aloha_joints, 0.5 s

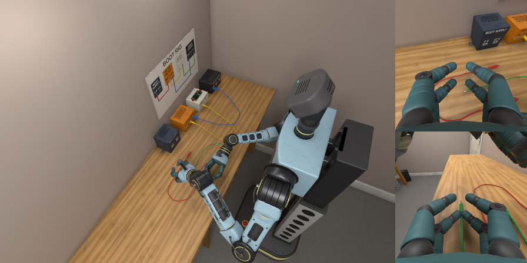R joints 6 7 -41 101 70 -50 28, 363 165 876, 6 96 -26, 100 -7 0, 14, tips 19 -15 131, 19 15 131, -19 8 131, -19 -7 131. L joints -3 35 -2 134 30 -71 103, 501 231 954, 76 -21 -61, -26 -97 0, 15, tips 19 16 131, 19 -15 131, -19 -16 131, -19 16 131. Torso joints 686. Base. Camera 103 587 1945, 34 -48 -80, -87 -48 -8
[-0.049, 0.603, -0.030, 2.345, 0.523, -1.236, 1.793, 0.14, 0.019, 0.016, 0.131, 0.019, -0.015, 0.131, -0.019, -0.016, 0.131, -0.019, 0.016, 0.131, 0.104, 0.116, -0.714, 1.758, 1.214, -0.879, 0.488, 0.13, 0.019, -0.015, 0.131, 0.019, 0.015, 0.131, -0.019, 0.008, 0.131, -0.019, -0.007, 0.131, 0.686, 0.000, 0.000, 0.000]

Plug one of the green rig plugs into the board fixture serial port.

[-0.049, 0.603, -0.031, 2.344, 0.523, -1.236, 1.793, 0.14, 0.019, 0.016, 0.131, 0.019, -0.016, 0.131, -0.019, -0.017, 0.131, -0.019, 0.016, 0.131, -0.040, 0.282, -0.519, 2.074, 0.980, -0.855, 0.842, 0.13, 0.019, -0.015, 0.131, 0.019, 0.015, 0.131, -0.019, -0.002, 0.127, -0.019, 0.003, 0.127, 0.686, 0.000, 0.000, 0.000]
